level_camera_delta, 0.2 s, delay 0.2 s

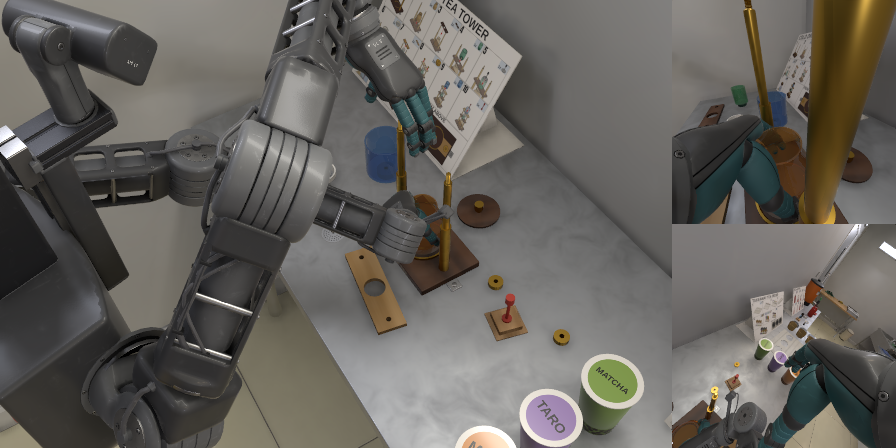R 28 745 780, 1 100 5, 64 4 -77, 96, tips 15 -12 123, 21 106 124, 4 106 125, -13 107 122. L 75 1141 901, 43 87 25, 42 5 -91, 76, tips 14 -1 124, 21 -91 126, 4 -93 125, -13 -89 121. Base. Camera 2010, -6 78 62, 100 8 0

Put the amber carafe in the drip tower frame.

R500500500 L501506499500500500485t501479500i499509500m500506500r501504500 B500500500
